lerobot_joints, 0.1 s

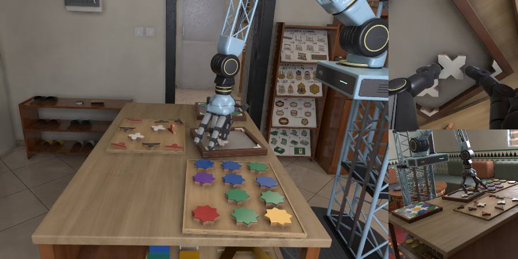R joints -6 45 6 122 -15 14 -33, 582 103 44, 0 0 -100, 53 85 0, 44, tips 0 -35 176, 30 124 157, 0 32 178, -30 124 157. Torso joints 586. Base. Camera 680 1173 466, 0 -94 -34, -100 -2 4
{"j1.pos": -6.3, "j2.pos": 44.5, "j3.pos": 5.6, "j4.pos": 121.7, "j5.pos": -15.0, "j6.pos": 14.5, "j7.pos": -32.9, "grip.pos": 29, "thumb_x.pos": 0.0, "thumb_y.pos": -35.0, "thumb_z.pos": 175.7, "index_x.pos": 30.3, "index_y.pos": 124.3, "index_z.pos": 156.9, "middle_x.pos": 0.0, "middle_y.pos": 31.9, "middle_z.pos": 178.0, "ring_x.pos": -30.3, "ring_y.pos": 124.5, "ring_z.pos": 157.0, "t1.pos": 585.6, "forward.pos": 0.0, "left.pos": 0.0, "turn_left.pos": 0.0}

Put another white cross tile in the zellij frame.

{"j1.pos": -6.2, "j2.pos": 44.2, "j3.pos": 5.7, "j4.pos": 121.8, "j5.pos": -14.9, "j6.pos": 14.7, "j7.pos": -32.9, "grip.pos": 29, "thumb_x.pos": 0.0, "thumb_y.pos": -34.7, "thumb_z.pos": 175.8, "index_x.pos": 30.3, "index_y.pos": 124.0, "index_z.pos": 157.2, "middle_x.pos": 0.0, "middle_y.pos": 31.7, "middle_z.pos": 178.3, "ring_x.pos": -30.3, "ring_y.pos": 123.9, "ring_z.pos": 157.7, "t1.pos": 585.7, "forward.pos": 0.0, "left.pos": 0.0, "turn_left.pos": 0.0}
